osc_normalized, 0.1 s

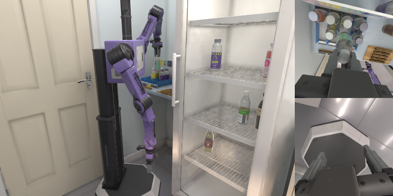R 199 -89 469, 0 0 -100, 0 -100 0, 94. L 163 593 1185, 0 0 -100, 77 -63 0, 29. Base. Camera 395 -1203 1341, -18 94 -30, 98 18 -2

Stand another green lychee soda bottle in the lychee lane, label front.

[0.000, 0.000, 0.000, 0.000, 0.000, 0.000, -1.00, 0.000, 0.002, -0.094, -0.002, -0.005, 0.003, 0.59, 0.000, 0.000, 0.000]
